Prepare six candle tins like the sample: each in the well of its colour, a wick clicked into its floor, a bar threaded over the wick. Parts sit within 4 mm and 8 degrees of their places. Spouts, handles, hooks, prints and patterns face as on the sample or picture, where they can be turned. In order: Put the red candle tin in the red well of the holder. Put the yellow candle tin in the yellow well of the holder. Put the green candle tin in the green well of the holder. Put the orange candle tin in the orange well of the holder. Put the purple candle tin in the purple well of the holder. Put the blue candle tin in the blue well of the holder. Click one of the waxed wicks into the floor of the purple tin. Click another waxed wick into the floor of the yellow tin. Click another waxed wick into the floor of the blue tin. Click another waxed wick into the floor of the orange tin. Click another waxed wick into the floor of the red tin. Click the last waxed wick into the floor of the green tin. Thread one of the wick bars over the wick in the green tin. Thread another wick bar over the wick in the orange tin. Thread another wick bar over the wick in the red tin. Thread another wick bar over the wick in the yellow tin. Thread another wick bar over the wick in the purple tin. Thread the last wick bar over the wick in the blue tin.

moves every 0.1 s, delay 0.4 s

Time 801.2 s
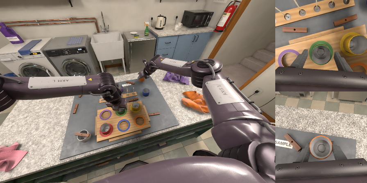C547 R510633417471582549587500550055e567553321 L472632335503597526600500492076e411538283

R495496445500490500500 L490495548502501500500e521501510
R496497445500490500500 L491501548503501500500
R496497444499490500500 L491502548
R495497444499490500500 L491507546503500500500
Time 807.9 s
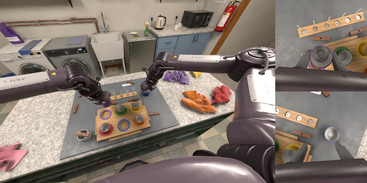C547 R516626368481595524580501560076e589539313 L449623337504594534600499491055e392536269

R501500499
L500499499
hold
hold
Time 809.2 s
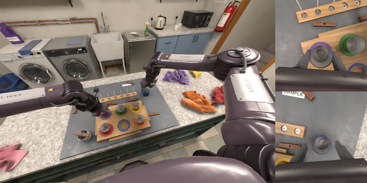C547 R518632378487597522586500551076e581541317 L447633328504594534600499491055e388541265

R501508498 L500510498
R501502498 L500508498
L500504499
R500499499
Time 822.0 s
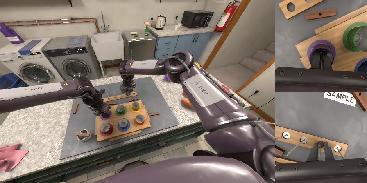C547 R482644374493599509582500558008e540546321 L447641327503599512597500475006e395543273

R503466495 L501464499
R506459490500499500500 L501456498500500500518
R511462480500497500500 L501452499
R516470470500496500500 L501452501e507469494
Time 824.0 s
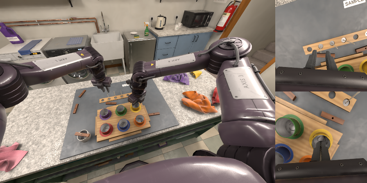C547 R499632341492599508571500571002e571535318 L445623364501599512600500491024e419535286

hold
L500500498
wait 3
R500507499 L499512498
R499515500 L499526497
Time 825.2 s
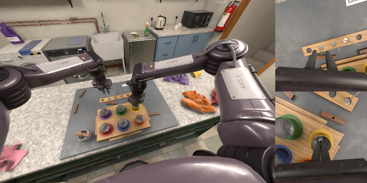C547 R498636342492599508571500571002e570537319 L445629364501599512600500491024e419539287

R500510498
R500514498
R500517499
R500518499
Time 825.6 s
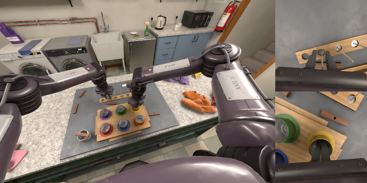C547 R498641341492599508571500571002e569539320 L445643363501599512600500492024e420547288

R501516498 L499501501
R501511498
R501505498
R501500498
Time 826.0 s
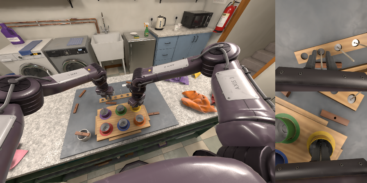C547 R498641343491599509571500571003e568539322 L445643364501599512600500492024e420548290

R501497498
R501496498
hold
hold
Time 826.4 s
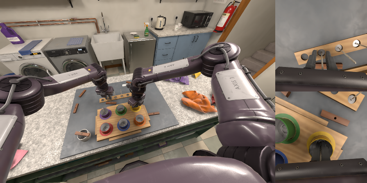C547 R498641342491599508571500571002e568539321 L445644364501599512600500492024e421548290

hold
hold
R500501499
R500502499500500500510 L500500498500500500476
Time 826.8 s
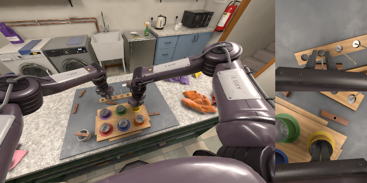C547 R498640341492599508571500571002e569538320 L445643363501599512600500492024e420547289

R500501499500500500506
hold
hold
hold
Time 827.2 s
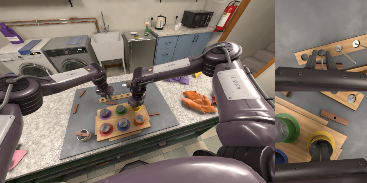C547 R498641341492599508571500571002e569538320 L445644363501599512600500492024e420547289

hold
hold
hold
R500498499
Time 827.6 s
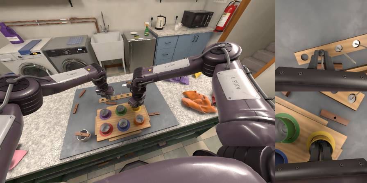C547 R498641341492599508571500571006e569538320 L445644363501599512600500492007e420547289

R500488499
R500476499 L500497498
R500465498 L500486498
R500456498500500500518 L502474494
R500452498e503476493 L511471480500502500500e490478493
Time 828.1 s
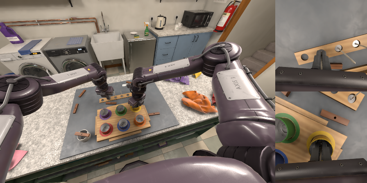C547 R498641341492599508571500571006e569538320 L445644363501599512600500492002e420547289

R499453500 L521474465500503500500
R498461510500498500500 L526480457500504500500
R497473522500497500500 L527486454499504500500
R495493534500495500500 L528489454499504500500
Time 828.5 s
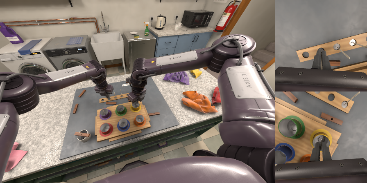C547 R498626341491599508571501571006e572531317 L445638362501599512600500492002e418544287

R494510543500494499500 L529489455499504500500
R494517545500494499500 L529489454499504500500
R494517543501494500500 L529488453500504499500e499491496
R495517538501494501500 L529487452500504499500
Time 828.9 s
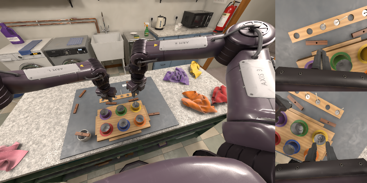C547 R498610347491599508569501572024e572524315 L456629346502599512599500486002e410536283

R496516533501495501500 L528490454499504500500
R498516522501497500500 L523506463499504500500
R498514510501498500500 L517522474
R499509503 L509526486
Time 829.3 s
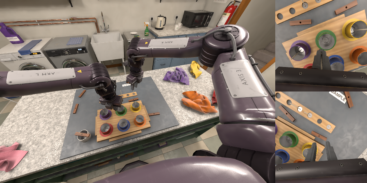C547 R495616366491599506562500579024e560528318 L469624325503599512598500480002e407532279

L503520495500501500500
L500510499
hold
L500500499
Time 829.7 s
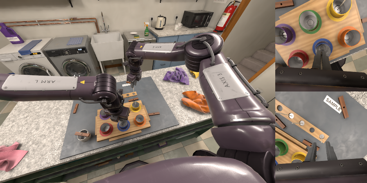C547 R494622377490599506557500582024e552533320 L478626309504599512597499475002e410533282

hold
hold
hold
hold
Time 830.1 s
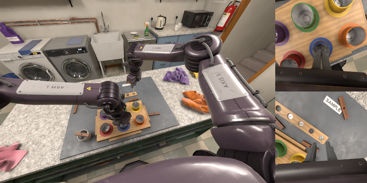C547 R494623377490599507557500582024e552533320 L479632308504599511597499474002e411536283

L500499499
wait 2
R501512499 L500508500
R501526499 L500516500
R501536499 L500516500
R500538499 L500513500
R500532498 L500510499
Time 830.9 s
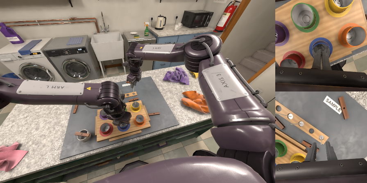C547 R494623377490599507557500582024e552533320 L479632308504599511597499474002e411536283

R501521498 L500508498
R501510497 L500508498
L500510499
L500515499
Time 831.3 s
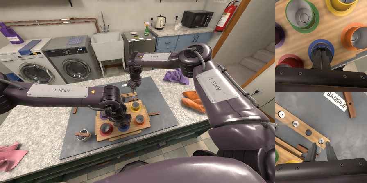C547 R494638377490599506557500582024e550542322 L479639309504599511597500474002e412540284

L500517499
L500518499
L499516499
R500500501 L499510498e501504501
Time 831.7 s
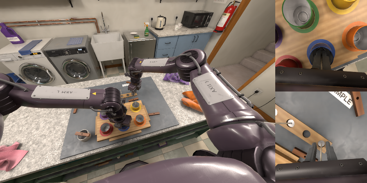C547 R494644377490599507557500582024e550545323 L479641309504599512597500474002e412542285

L499504498e500499500
L499500498
L500496498
L500496498
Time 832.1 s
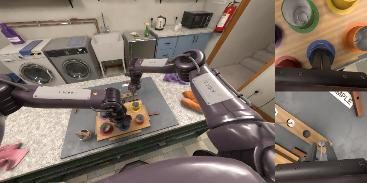C547 R494644378490599507557500582024e549546323 L479642310504599513597500474002e412542286

L500497498
hold
hold
hold
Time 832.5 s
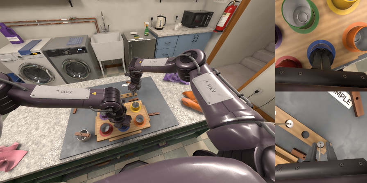C547 R494644377490599507557500582024e549545322 L479641309504599511597499474002e412541284

L500501499
R500500498500500500476 L500502499500500500510
L500501499500500500506
hold
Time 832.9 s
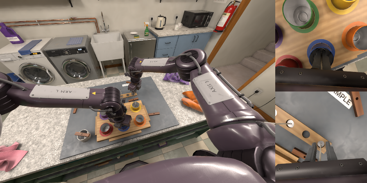C547 R494644377490599507557500582024e550545322 L479640309504599511597499474002e412540285

hold
hold
hold
R500497499 L500498499
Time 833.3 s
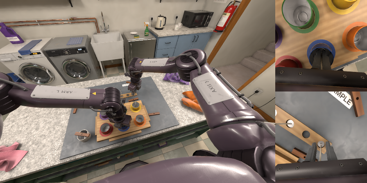C547 R494644377490599507557500582023e550545322 L479641309504599511597499474002e412541285

R500486499e497492499 L500488499
R500472498e499483498 L500476499
R501458496500501500500 L500463498
R502451491500503500500 L500454498500500500518e494474490
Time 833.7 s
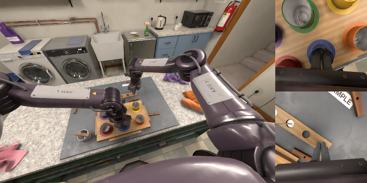C547 R494644377490599507557500582002e550545322 L479641309504599511597499474006e412541285

R504454478500507500500 L497451501e498463486
R507463464500511499500 L493453506e497465484
R510476454500514499500 L484464516500502500500e491479485
R510487449499516500500 L473477525500503500500
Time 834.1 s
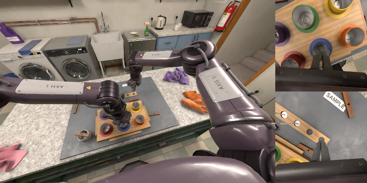C547 R494630376490599507558500581002e552538321 L479629309504599511597499474006e411535283

R509493447499517500500 L467491532500503500500
R509497446499518500500e520497494 L465502535500503500500
R510498446500518500500e514489492 L468508537500504500500
R511500445499517499500e510490493 L474510539501504500500
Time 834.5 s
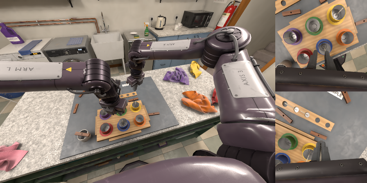C547 R497616360492599509572499569002e564528318 L474611315504599512596499473024e408522276

R510507446499517500500e506500498 L481510542501504501500
R509516450499516500500e500502501 L488510545500504501500
R508528462499512500500e494508505 L496510548500504500500
R505537476500508500500e491516509 L501511548501504500500
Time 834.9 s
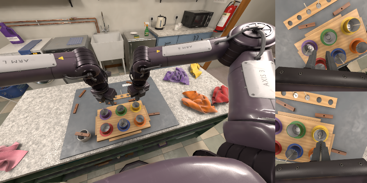C547 R502614336494599512588500548002e575525315 L460612331505599511595499467024e404523274

R502533488500504500500e489515508 L504512545501503500500
R501522495e493510505 L505512538501503501500
R500510498e498507503 L504512524
L503511512501501500500
